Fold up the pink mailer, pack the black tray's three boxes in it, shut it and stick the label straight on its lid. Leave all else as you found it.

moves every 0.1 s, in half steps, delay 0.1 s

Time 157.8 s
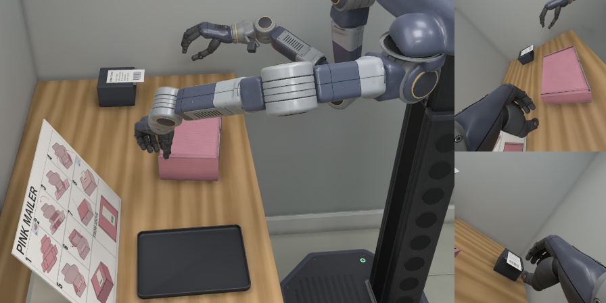C537 R468728676427568497432426498022t515528624i521566626m504565625r487566621l473568609e580732633 L459728553503600505546503411017t515469625i521437625m504437625r487437622l473435609e525644488

R468524521499498518500e493498538
R464524514500498515500
R461530511501498513500
R455534502500498509500
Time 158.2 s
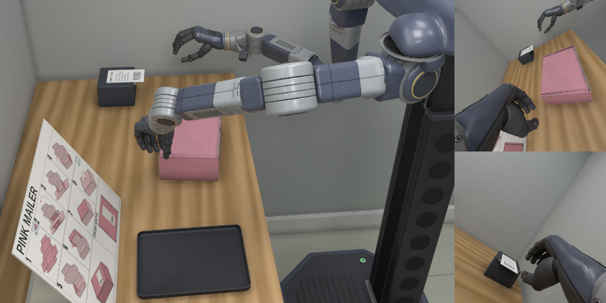C537 R460733680420559495441420497022t515528624i521566626m504565625r487566621l473568609e578732642 L459728553503600505546503411017t515469625i521437625m504437625r487437622l473435609e525644488

R452540499501500506500
R448546497501500506500
R443550490501498506500
R446546487501498506500
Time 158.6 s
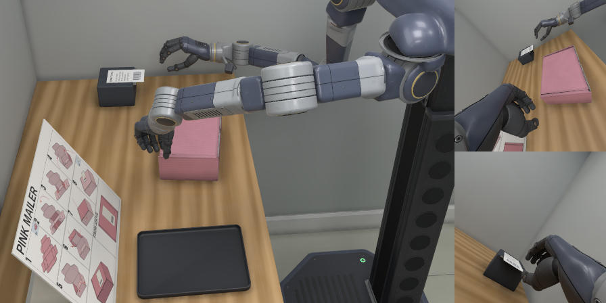C537 R447745679417555494445416496022t515528624i521566626m504565625r487566621l473568609e570730649 L459728553503600505546503411017t515469625i521437625m504437625r487437622l473435609e525644488

R469526490501500506500
R493506494
hold
hold
